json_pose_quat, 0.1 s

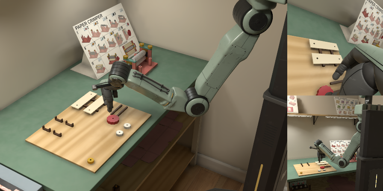R 533 289 109, 0 -1 -100, 84 -55 1, 19, tips 19 30 149, 20 83 150, 8 52 90, -13 49 79. Base. Camera -440 1325 1099, 50 -67 -55, -79 -62 3
{"arm": {"position": [0.533, 0.289, 0.109], "rotation": [0.004, 0.879, 0.477, 0.000], "gripper": 0.019, "thumb": [0.019, 0.030, 0.149], "index": [0.020, 0.083, 0.150], "middle": [0.008, 0.052, 0.090], "ring": [-0.013, 0.049, 0.079]}, "base": [0.000, 0.000, 0.000]}

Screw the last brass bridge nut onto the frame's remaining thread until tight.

{"arm": {"position": [0.505, 0.343, 0.101], "rotation": [0.002, 0.862, 0.508, 0.000], "thumb": [0.019, 0.029, 0.149], "index": [0.019, 0.083, 0.150], "middle": [0.008, 0.052, 0.089]}}
